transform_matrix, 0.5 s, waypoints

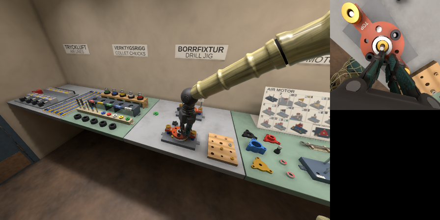R 641 -145 80, 0 0 -100, 17 -99 0, 15. Base. Head -2 31. Camera 140 -4 536, 86 -4 -51, -4 -100 0
matrix: 0.985 0.172 -0.001 0.641 0.172 -0.985 0.004 -0.145 0.000 -0.004 -1.000 0.080; gripper: 0.015
base: 0.000 0.000 0.000
head: -0.042 0.538

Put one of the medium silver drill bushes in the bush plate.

matrix: 0.985 0.172 -0.005 0.642 0.172 -0.985 -0.007 -0.145 -0.006 0.006 -1.000 0.080; gripper: 0.030
head: -0.040 0.538
